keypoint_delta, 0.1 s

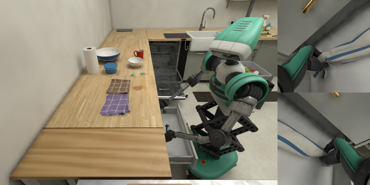R 119 1056 1075, -13 99 0, -99 -13 2, 0, tips 16 36 125, 18 52 125, 6 51 127, -13 47 122, -27 49 109. L 110 1055 733, -13 99 0, 99 13 0, 0, tips 16 -37 125, 22 -53 126, 4 -52 127, -13 -47 121, -28 -49 109. Base. Camera 1557, -1 57 82, 100 1 0

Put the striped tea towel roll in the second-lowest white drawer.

R499504500497500500506501500t503529487i501485494m499489494r500500500l500500500 L500505500t502469486i497517493m500510495r500500500l500500500
